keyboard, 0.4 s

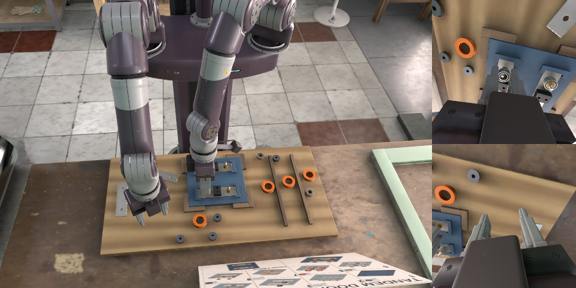R -141 812 402, 1 100 0, -88 0 -47, 52. L -8 838 502, 2 98 -18, -9 18 98, 20. Base. Camera 899, 2 79 62, 100 -3 0

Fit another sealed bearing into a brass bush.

L> f3 s3 i9 j1 x20
